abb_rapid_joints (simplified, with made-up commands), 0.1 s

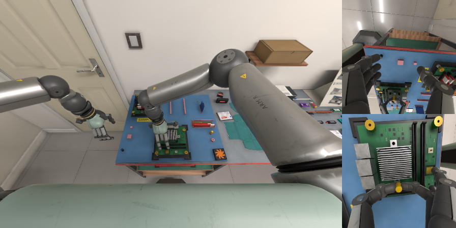R joints 96 -8 -120 88 -69 12 5, 421 41 66, -8 -17 -98, -100 -1 8, 7, tips 0 -14 128, 23 77 145, 0 10 130, -23 78 145. L joints 111 71 -126 118 -65 6 -43, 426 336 133, 0 -18 -98, 100 2 0, 82, tips 0 51 145, 23 -49 146, 0 -49 146, -23 -49 146. Torso joints 778. Base. Head 0 54. Camera 128 3 695, 58 0 -81, 0 -100 0
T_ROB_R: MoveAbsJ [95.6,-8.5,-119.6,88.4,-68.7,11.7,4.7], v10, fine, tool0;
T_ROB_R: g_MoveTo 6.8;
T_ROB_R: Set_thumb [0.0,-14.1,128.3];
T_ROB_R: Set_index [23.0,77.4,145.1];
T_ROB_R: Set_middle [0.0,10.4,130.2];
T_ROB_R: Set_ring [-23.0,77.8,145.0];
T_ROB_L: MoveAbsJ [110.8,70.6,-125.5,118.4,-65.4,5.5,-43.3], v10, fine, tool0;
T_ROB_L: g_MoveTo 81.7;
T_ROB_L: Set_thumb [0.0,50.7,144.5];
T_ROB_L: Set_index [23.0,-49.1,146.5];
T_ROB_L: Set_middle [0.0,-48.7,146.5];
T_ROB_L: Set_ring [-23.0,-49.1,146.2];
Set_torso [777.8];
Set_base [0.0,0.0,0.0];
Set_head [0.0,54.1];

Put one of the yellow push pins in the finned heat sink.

T_ROB_R: MoveAbsJ [95.5,-8.3,-119.7,88.6,-68.6,11.6,4.7], v20, fine, tool0;
T_ROB_R: g_MoveTo 0.0;
T_ROB_R: Set_thumb [0.0,-1.0,120.2];
T_ROB_R: Set_index [23.0,77.5,145.0];
T_ROB_R: Set_middle [0.0,-9.5,117.2];
T_ROB_R: Set_ring [-23.0,77.4,145.1];
T_ROB_L: MoveAbsJ [110.7,70.4,-125.4,118.3,-65.4,5.6,-42.9], v20, fine, tool0;
T_ROB_L: g_MoveTo 82.5;
T_ROB_L: Set_thumb [0.0,51.1,144.5];
T_ROB_L: Set_index [23.0,-50.2,146.4];
T_ROB_L: Set_middle [0.0,-49.9,146.4];
T_ROB_L: Set_ring [-23.0,-49.5,146.2];
